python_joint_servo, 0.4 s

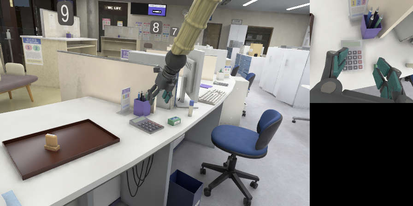R joints 137 1 -21 108 26 -4 0, 771 -480 155, 37 -30 -88, -63 -78 0, 75. Torso joints 563. Camera 474 377 441, 32 -89 -32, -93 -36 8
arm.servo_j([2.386, 0.018, -0.370, 1.893, 0.448, -0.074, 0.009])
arm.gripper.move(0.075)
torso.move(0.563)

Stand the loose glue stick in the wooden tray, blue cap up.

arm.servo_j([2.398, 0.072, -0.486, 1.928, 0.473, -0.074, 0.050])
